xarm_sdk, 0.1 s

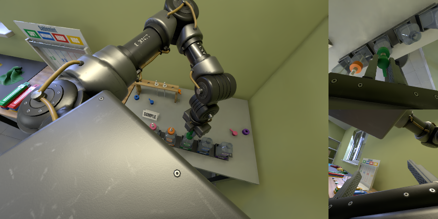R 153 172 263, 14 85 50, 78 -41 47, 110. L 356 112 175, 0 0 -100, -25 -97 0, 25. Base. Head 43 56. Camera 100 48 707, 41 38 -83, 68 -73 0
right.set_servo_cartesian([153.2, 171.6, 262.9, 43.0, -46.4, -151.7])
right.set_gripper_position(850)
left.set_servo_cartesian([355.5, 111.8, 174.5, 180.0, -0.2, -14.3])
left.set_gripper_position(190)
base.move(0.0, 0.0, 0.0)
head.move(42.9, 56.4)

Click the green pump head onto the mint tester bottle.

right.set_servo_cartesian([154.7, 171.8, 262.7, 43.0, -46.5, -151.6])
left.set_servo_cartesian([355.6, 111.8, 162.6, 180.0, -0.2, -7.8])
left.set_gripper_position(114)
base.move(0.1, 0.0, 0.0)
head.move(42.8, 56.4)
